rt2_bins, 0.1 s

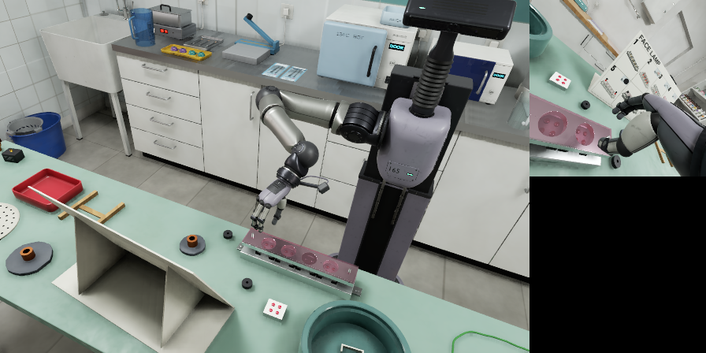R 464 -279 116, 25 -6 -97, 89 -39 25, 43, tips 12 11 104, 20 67 105, 6 68 105, -8 34 55. Base. Camera 1072 -44 765, -74 -30 -61, -42 91 5

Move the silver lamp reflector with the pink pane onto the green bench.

0 129 142 129 125 123 136 117 128 128 128 128 128 128 128 128 128 128 128 128 128 128 128
